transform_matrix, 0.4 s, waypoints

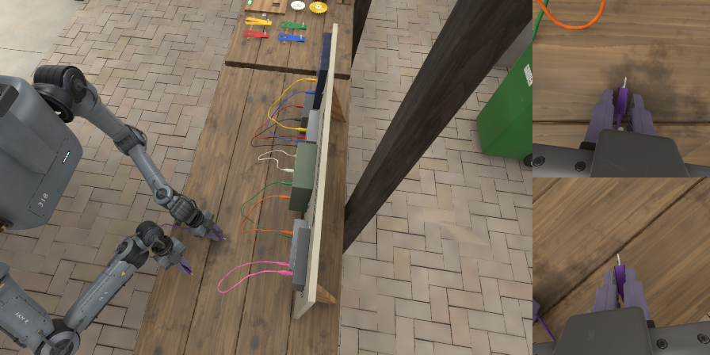R 399 -115 89, 43 -26 -86, -51 -86 0, 11. L 468 41 29, 49 -7 -87, -15 -99 0, 20. Base. Camera 724 -323 1242, -8 47 -88, 99 16 0
right matrix: 0.743 -0.510 0.433 0.399 -0.441 -0.860 -0.256 -0.115 0.503 0.000 -0.864 0.089; gripper: 0.011
left matrix: 0.859 -0.145 0.492 0.468 -0.127 -0.989 -0.071 0.041 0.497 -0.002 -0.868 0.029; gripper: 0.020
base: 0.000 0.000 0.000

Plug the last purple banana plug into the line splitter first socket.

right matrix: 0.744 -0.509 0.433 0.399 -0.441 -0.861 -0.255 -0.115 0.502 -0.001 -0.865 0.089; gripper: 0.000
left matrix: 0.858 -0.148 0.491 0.468 -0.129 -0.989 -0.073 0.041 0.497 -0.001 -0.868 0.019
